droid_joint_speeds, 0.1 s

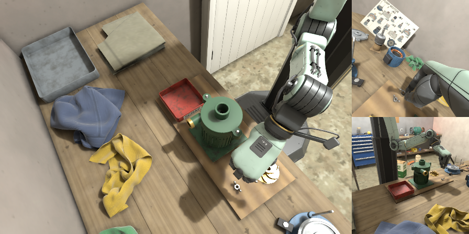R joints -36 6 108 -16 -76 22, 544 287 132, 8 1 -100, 98 21 8, 0, tips 19 45 149, 23 62 150, 8 54 75, -14 52 68. Torso joints 771. Camera 740 350 756, -16 -45 -88, -87 48 -8

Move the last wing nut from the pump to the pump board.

[-0.27, 0.22, -0.74, -0.47, 0.27, 0.74, 1.00, 0.000, 0.000, 0.000, 0.000, 0.000, 0.000, 0.000, 0.000, 0.000, 0.000, 0.000, 0.000, 0.000]
